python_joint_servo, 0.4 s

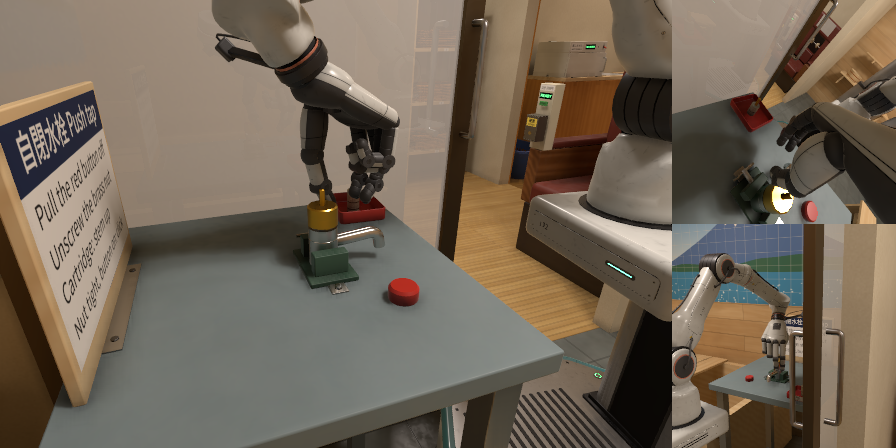R joints -3 31 86 -56 119 116, 551 -52 97, -1 0 -100, -87 -49 0, 42, tips 22 40 175, 34 102 178, 9 103 178, -14 57 94, -30 55 85. Torso joints 439. Base. Camera 671 504 297, -18 -90 -40, -98 20 -1
arm.servo_j([-0.051, 0.543, 1.506, -0.974, 2.081, 2.029])
arm.gripper.move(0.042)
arm.move_thumb(0.022, 0.040, 0.175)
arm.move_index(0.034, 0.102, 0.178)
arm.move_middle(0.009, 0.103, 0.178)
arm.move_ring(-0.014, 0.057, 0.094)
arm.move_little(-0.030, 0.055, 0.085)
torso.move(0.439)
base.move(0.000, 0.000, 0.000)

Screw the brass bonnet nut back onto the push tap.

arm.servo_j([-0.081, 0.501, 1.574, -0.948, 2.059, 2.067])
arm.gripper.move(0.052)
arm.move_thumb(0.016, 0.029, 0.177)
arm.move_index(0.034, 0.103, 0.178)
